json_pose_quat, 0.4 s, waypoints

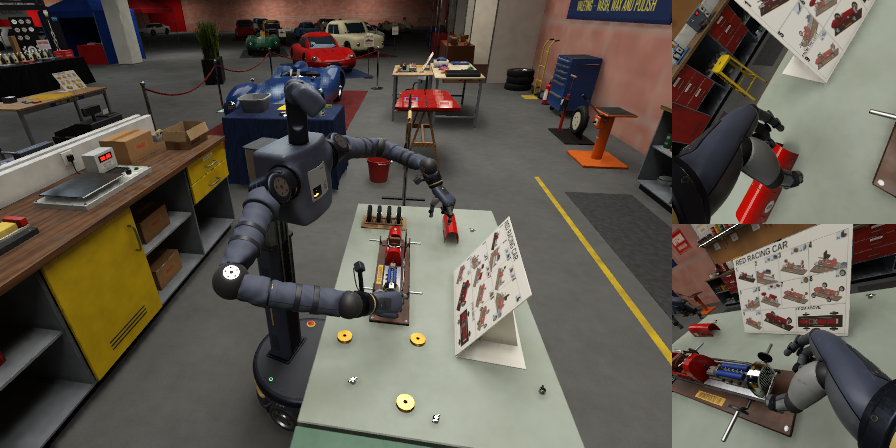R 475 -216 122, -21 79 -57, 96 27 2, 46, tips 15 5 124, 15 88 125, 6 43 74, -10 40 66, -21 39 59. L 511 327 129, -7 -1 -100, -94 32 6, 47, tips 15 -5 125, 15 -89 126, 6 -43 74, -10 -40 66, -21 -39 60. Base. Camera 728 -1092 892, -39 78 -49, 90 43 -3
{"right": {"position": [0.475, -0.216, 0.122], "rotation": [0.364, -0.534, -0.708, -0.285], "gripper": 0.046, "thumb": [0.015, 0.005, 0.124], "index": [0.015, 0.088, 0.125], "middle": [0.006, 0.043, 0.074], "ring": [-0.010, 0.040, 0.066], "little": [-0.021, 0.039, 0.059]}, "left": {"position": [0.511, 0.327, 0.129], "rotation": [0.030, 0.581, -0.813, -0.017], "gripper": 0.047, "thumb": [0.015, -0.005, 0.125], "index": [0.015, -0.089, 0.126], "middle": [0.006, -0.043, 0.074], "ring": [-0.010, -0.040, 0.066], "little": [-0.021, -0.039, 0.060]}, "base": [0.000, 0.000, 0.000]}

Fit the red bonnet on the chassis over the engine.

{"right": {"position": [0.475, -0.215, 0.122], "rotation": [0.363, -0.534, -0.708, -0.286], "index": [0.014, 0.089, 0.125]}, "left": {"position": [0.537, 0.408, 0.110], "rotation": [0.013, 0.746, -0.666, -0.008], "thumb": [0.015, -0.004, 0.125], "middle": [0.006, -0.044, 0.074], "ring": [-0.010, -0.041, 0.066], "little": [-0.022, -0.039, 0.059]}, "base": [0.000, 0.000, -0.001]}
